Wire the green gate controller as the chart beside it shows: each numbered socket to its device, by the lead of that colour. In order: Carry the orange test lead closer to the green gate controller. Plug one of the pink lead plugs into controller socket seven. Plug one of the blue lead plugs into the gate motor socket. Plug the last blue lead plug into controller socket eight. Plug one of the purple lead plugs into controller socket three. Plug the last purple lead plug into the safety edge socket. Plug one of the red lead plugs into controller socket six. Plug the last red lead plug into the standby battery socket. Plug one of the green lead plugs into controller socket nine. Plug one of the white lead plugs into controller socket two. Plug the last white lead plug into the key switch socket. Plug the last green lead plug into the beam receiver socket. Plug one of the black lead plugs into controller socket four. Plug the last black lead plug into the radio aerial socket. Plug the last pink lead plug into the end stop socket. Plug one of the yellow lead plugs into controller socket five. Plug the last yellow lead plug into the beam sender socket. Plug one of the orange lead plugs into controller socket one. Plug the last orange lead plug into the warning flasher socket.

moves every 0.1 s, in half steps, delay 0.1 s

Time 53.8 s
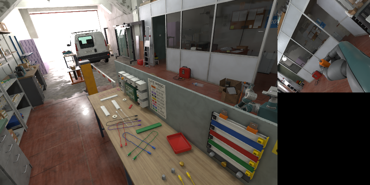C526 R763662583480491598598489519000t511544622i517550624m507545563r490543556l478542551e746745567

hold
hold
hold
hold
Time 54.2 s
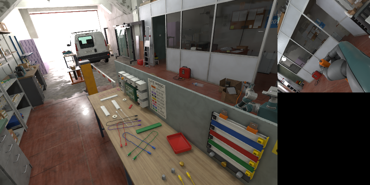C526 R764662583480491598598489519000t511544622i517550624m507545563r490543556l478542551e746744566

R506500499
hold
hold
hold
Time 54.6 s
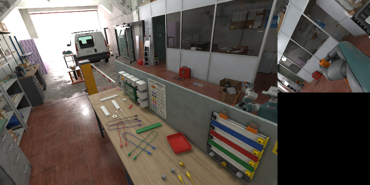C526 R764662583480491598598489519000t511544622i517550624m507545563r490543556l478542551e746744566

hold
hold
hold
hold
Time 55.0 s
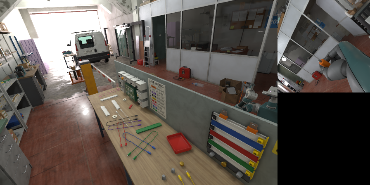C526 R764662583480491598598489519000t511544622i517550624m507545563r490543556l478542551e746744566

hold
hold
hold
hold
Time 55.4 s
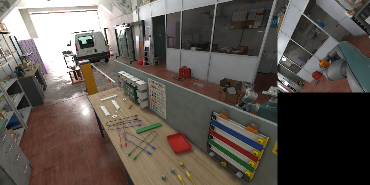C526 R764662583480491598597489519000t511544622i517550624m507545563r490543556l478542551e746744566

hold
hold
hold
hold
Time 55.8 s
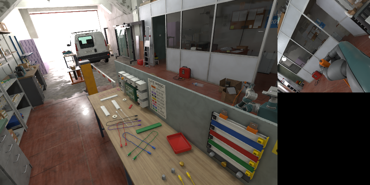C526 R764662583480491598598489519000t511544622i517550624m507545563r490543556l478542551e746744566

hold
Ri503485493
hold
hold
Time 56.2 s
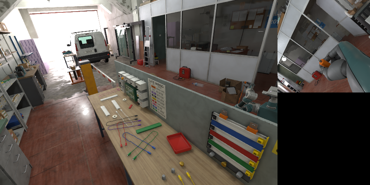C526 R764662583480491598598489519000t511544622i517550624m507545563r490543556l478542551e746744566

hold
hold
hold
hold
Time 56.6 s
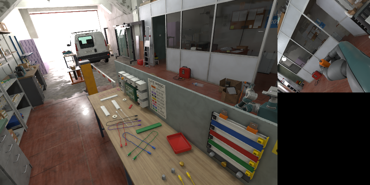C526 R764662583480491598598489519000t511544622i517550624m507545563r490543556l478542551e746744566

hold
hold
hold
hold
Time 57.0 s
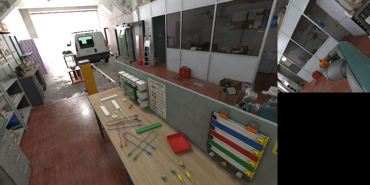C526 R764662583480491598598489519000t511544622i517550624m507545563r490543556l478542551e746744566

hold
hold
hold
hold
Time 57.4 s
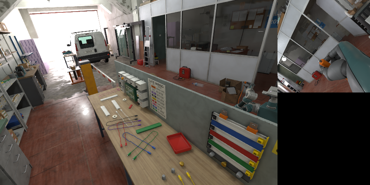C526 R764662583480491598598489519000t511544622i517550624m507545563r490543556l478542551e746744566

hold
hold
hold
hold
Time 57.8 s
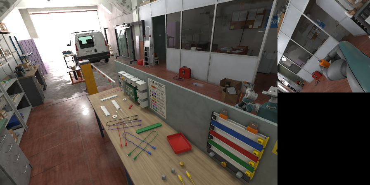C526 R764662583480491598598489519000t511544622i517550624m507545563r490543556l478542551e746744566

hold
hold
hold
hold
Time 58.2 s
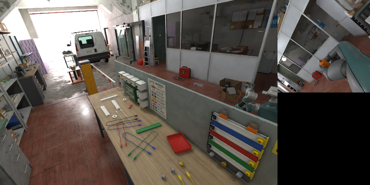C526 R764662583480491598598489519000t511544622i517550624m507545563r490543556l478542551e746744566

hold
hold
hold
R504494499
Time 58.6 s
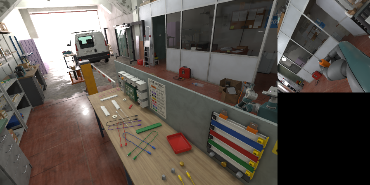C526 R764662583480491598598489519000t511544622i517550624m507545563r490543556l478542551e746744566

R504488499e500488500
R504478499e500480500
R504470499e500472498
R504464497e500466498
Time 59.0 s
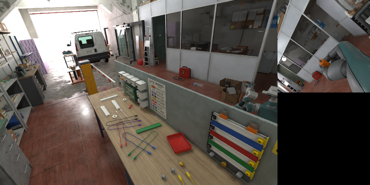C526 R764659583480491598598489519000t511544622i517550624m507545563r490543556l478542551e746742566

R502456498e500458500
R502450500e500450500
R504444501e502446500
R504454499e500456500
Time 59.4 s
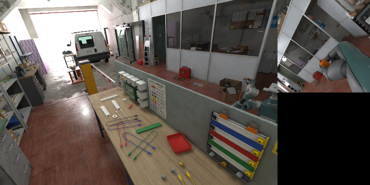C526 R764650583480491598598489519000t511544622i517550624m507545563r490543556l478542551e746733566

R504456499e500458500
R502458500e500458500
R504462499e500464500
R504464499e500466500
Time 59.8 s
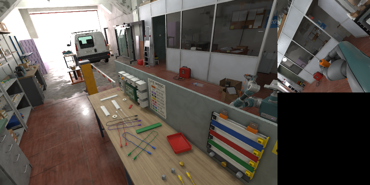C526 R764641583480491598598489519000t511544622i517550624m507545563r490543556l478542551e747723566

R504466499e500468500
R504466499e500468500
R504468499e498470500
R504462499e498464500
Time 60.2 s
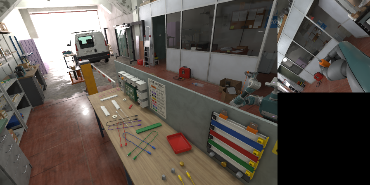C526 R764634583480491598598489519000t511544622i517550624m507545563r490543556l478542551e747716566

R504456499e500458500
R502458500e500460500
R502458498e500460500
R504458497e500460500
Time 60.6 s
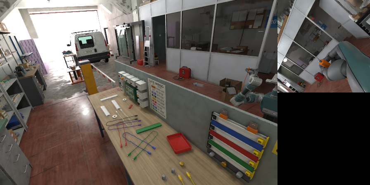C526 R764625583480491598598489519000t511544622i517550624m507545563r490543556l478542551e747708566

R506458499e500460500
R504460499e500462500
R504464499e498466500
R504458499e500460500
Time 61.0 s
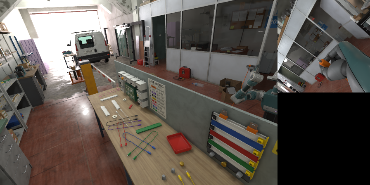C526 R764617583480491598598489519000t511544622i517550624m507545563r490543556l478542551e747699566

R504460499e500462500
R504462499e500464500
R502464500e498466500
R504458499e500460500
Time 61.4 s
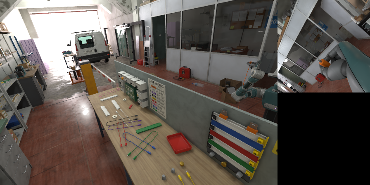C526 R764609583480491598598489519000t511544622i517550624m507545563r490543556l478542551e747691566

R504460499e500462500
R504462499e500464500
R504464499e500466500
R504466499e500468500
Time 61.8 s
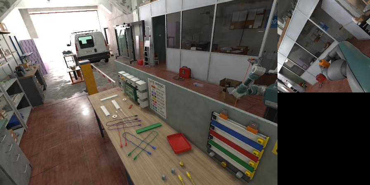C526 R764601583480491598598489519000t511544622i517550624m507545563r490543556l478542551e747683566

R504468499e498470500
R504462499e498464500
R504460499e498460500
R504464499e498464500
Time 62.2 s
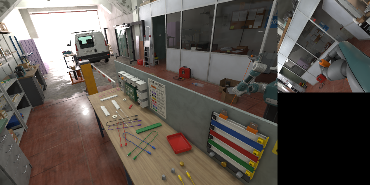C526 R764593583480491597597489519000t511544622i517550624m507545563r490543556l478542551e746676566

R504472497e498472502
R504480497e498480500
R504488499
R504494499
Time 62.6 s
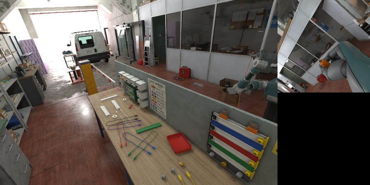C526 R764587583480491598598489519000t511544622i517550624m507545563r490543556l478542551e746670566

hold
hold
hold
hold
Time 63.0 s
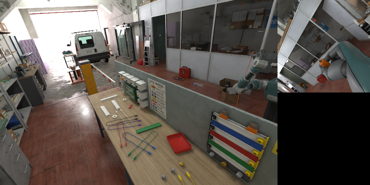C526 R764587583480491598598489519000t511544622i517550624m507545563r490543556l478542551e746669566

R504494499
R504488499e500490500
R504478499e500480500
R504468499e500470500
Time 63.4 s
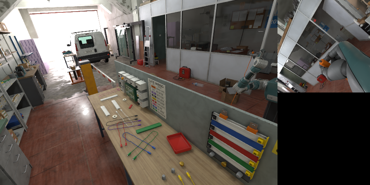C526 R764586583480491598598489519000t511544622i517550624m507545563r490543556l478542551e746668566

R504460499e500462500
R504452499e500454500
R504446499e502448500
R504454499e502456500
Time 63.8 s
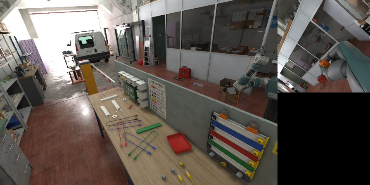C526 R764578583480491598598489519000t511544622i517550624m507545563r490543556l478542551e746660566

R504462499e500464500
R504462499e500466498
R506458499e500460500
R506464497e500464500
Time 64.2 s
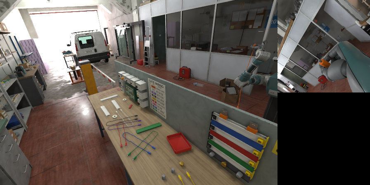C526 R764569583480491598598489519000t511544622i517550624m507545563r490543556l478542551e747651566

R504464499e500466500
R504462499e500464500
R504464499e498464500
R504460499e498462500
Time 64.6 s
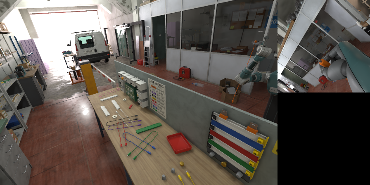C526 R764561583480491598598489519000t511544622i517550624m507545563r490543556l478542551e747644566

R504456499e500458500
R506460499e500460500
R506462499e500464500
R504460499e500462500
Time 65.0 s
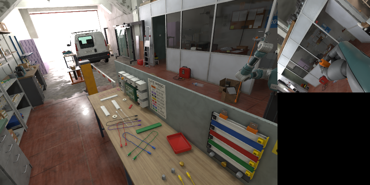C526 R764553583480491598598489519000t511544622i517550624m507545563r490543556l478542551e747635566

R504460499e500462500
R504462499e500464500
R504466499e500468498
R504462497e500464500
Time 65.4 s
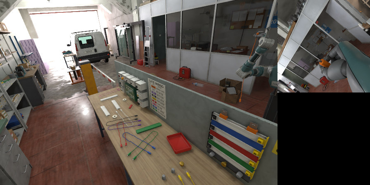C526 R764545583480491598598489519000t511544622i517550624m507545563r490543556l478542551e747627566

R506462497e500462500
R506464499e498464500
R504460499e498462500
R504454499e498458500
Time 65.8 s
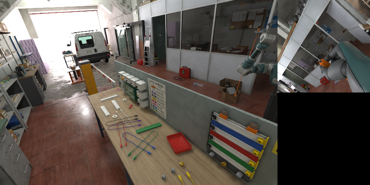C526 R764537583480491598597489519000t511544622i517550624m507545563r490543556l478542551e747620566

R504452499e500454500
R506456499e500458500
R504458499e500460500
R504464499e498466500
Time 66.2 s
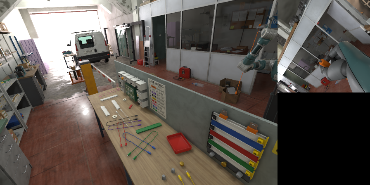C526 R764528583480491598598489519000t511544622i517550624m507545563r490543556l478542551e747610566

R504472499e496472503
R506484499
hold
R504496497
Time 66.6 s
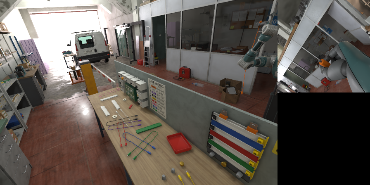C526 R764522583480491598597489519000t511544622i517550624m507545563r490543556l478542551e746605566

hold
hold
hold
hold
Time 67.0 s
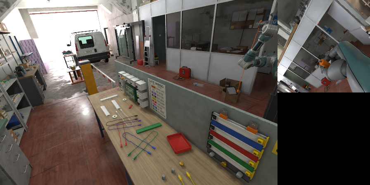C526 R764522583480491598598489519000t511544622i517550624m507545563r490543556l478542551e746604566

hold
hold
hold
hold
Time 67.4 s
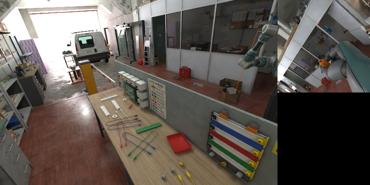C526 R764522583480491598598489519000t511544622i517550624m507545563r490543556l478542551e746604566

hold
hold
hold
hold
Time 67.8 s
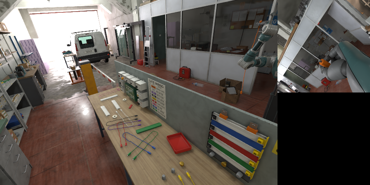C526 R764522583480491598598489519000t511544622i517550624m507545563r490543556l478542551e746604566

hold
hold
hold
hold
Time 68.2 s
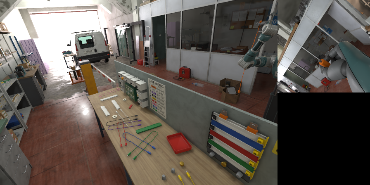C526 R764522583480491598598489519000t511544622i517550624m507545563r490543556l478542551e746604566

hold
hold
hold
hold
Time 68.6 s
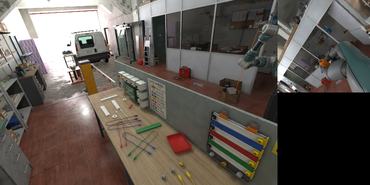C526 R764522583480491598598489519000t511544622i517550624m507545563r490543556l478542551e746604566

hold
hold
hold
hold
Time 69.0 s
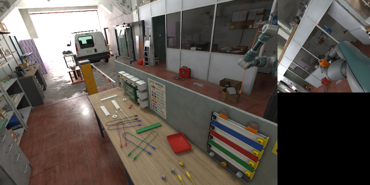C526 R764522583480491598598489519000t511544622i517550624m507545563r490543556l478542551e746604566

hold
hold
hold
hold
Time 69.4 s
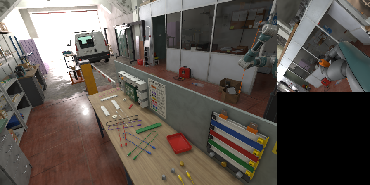C526 R764522583480491598598489519000t511544622i517550624m507545563r490543556l478542551e746604566

hold
hold
hold
hold
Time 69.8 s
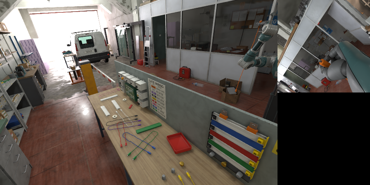C526 R764522583480491598598489519000t511544622i517550624m507545563r490543556l478542551e746604566

hold
hold
hold
hold
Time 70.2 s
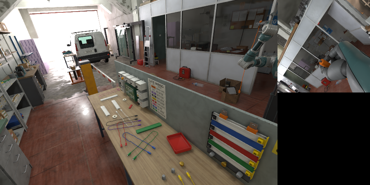C526 R764522583480491598598489519000t511544622i517550624m507545563r490543556l478542551e746604566

hold
hold
B501502500
B501506500
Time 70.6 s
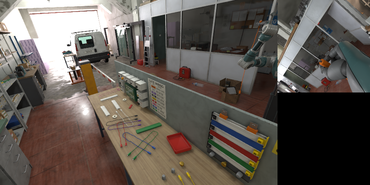C526 R764522583480491598598489519000t511544622i517550624m507545563r490543556l478542551e746604566

B502511500
B504516500
B505520500
B506524500
